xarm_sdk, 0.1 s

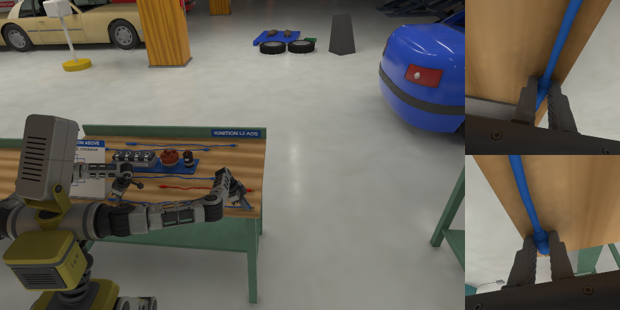R 394 -635 15, -5 -48 -87, 99 -11 0, 16. L 472 21 15, 6 46 -89, -99 12 0, 14. Base. Camera -667 -643 1013, 83 5 -55, 2 -100 -6
right.set_servo_cartesian([393.6, -634.9, 15.3, 179.9, 29.1, 83.7])
right.set_gripper_position(121)
left.set_servo_cartesian([472.0, 20.8, 15.3, -180.0, 27.4, -97.1])
left.set_gripper_position(105)
base.move(0.0, 0.0, 0.0)

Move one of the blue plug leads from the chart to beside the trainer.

right.set_servo_cartesian([394.6, -636.4, 11.4, 180.0, 29.2, 83.8])
right.set_gripper_position(0)
left.set_servo_cartesian([473.7, 21.9, 10.2, -180.0, 27.6, -97.1])
left.set_gripper_position(0)
base.move(0.1, 0.0, 0.0)
